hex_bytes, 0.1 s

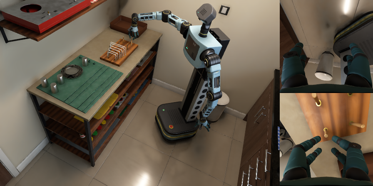R 41 1173 1943, -1 100 1, -77 -1 64, 26, tips 18 -21 131, 19 22 132, -19 21 131, -19 -21 131. L 777 1647 1190, 29 95 14, -86 19 47, 112, tips 19 66 131, 19 -66 131, -19 -66 131, -19 66 131. Base. Camera 2128, 7 72 69, 100 -10 0

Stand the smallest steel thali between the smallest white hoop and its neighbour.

7F980B773800800800A32800786800800882800800882801800775800800800800800800800000800800800800800800800800800800800800800800800
